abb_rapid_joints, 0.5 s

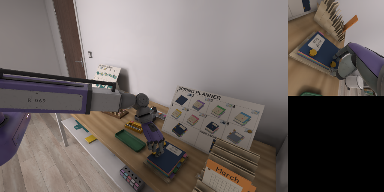R joints 8 77 91 -40 -74 81, 614 -188 62, -11 -4 -99, 17 -98 2, 32, tips 15 24 122, 24 71 123, 6 71 123, -9 31 78, -18 32 70. Torso joints 693. Base. Camera 345 -559 517, 46 80 -38, 87 -49 1
MoveAbsJ [7.7,76.6,91.0,-39.8,-73.7,80.9], vmax, fine, tool0;
g_MoveTo 31.5;
Set_thumb [15.2,24.4,121.5];
Set_index [23.9,70.6,123.0];
Set_middle [6.3,71.2,122.8];
Set_ring [-8.7,31.3,78.5];
Set_little [-17.9,32.3,69.7];
Set_torso [693.4];
Set_base [0.0,0.0,0.0];

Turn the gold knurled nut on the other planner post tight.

MoveAbsJ [17.4,74.4,14.8,-10.0,-37.1,5.5], vmax, fine, tool0;
g_MoveTo 31.1;
Set_thumb [15.3,24.3,121.5];
Set_index [23.9,69.8,122.9];
Set_middle [6.3,71.3,122.8];
Set_ring [-8.7,31.2,78.2];
Set_little [-17.7,32.3,69.7];
